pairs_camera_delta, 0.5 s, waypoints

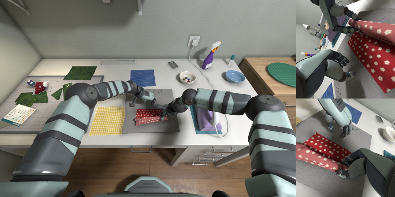R 80 107 734, -37 76 53, 11 -53 84, 13, tips 10 19 105, 18 44 106, 3 43 106, -11 39 103. L 4 28 804, 0 48 88, -100 5 -3, 30, tips 13 -18 104, 18 -60 105, 3 -61 105, -11 -62 102. Base. Head 0 52. Camera 816, 0 -61 -79

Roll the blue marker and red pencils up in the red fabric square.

R: position x=+0 y=+0 z=+0 grip=-12 thumb thumb_x=+4 thumb_y=+20 thumb_z=-5 index index_x=-1 index_y=-11 index_z=-4 middle middle_x=+1 middle_y=-5 middle_z=-3 ring ring_x=+0 ring_y=+1 ring_z=+0 | L: position x=-1 y=+0 z=+0 rotation rx=+0.1 ry=-0.1 rz=+0.0 grip=+1 thumb thumb_x=+0 thumb_y=+0 thumb_z=+0 index index_x=+0 index_y=+0 index_z=+0 middle middle_x=+0 middle_y=+0 middle_z=+0 ring ring_x=+0 ring_y=+0 ring_z=+0 | base forward=+0 left=+0 turn_left=+0.0
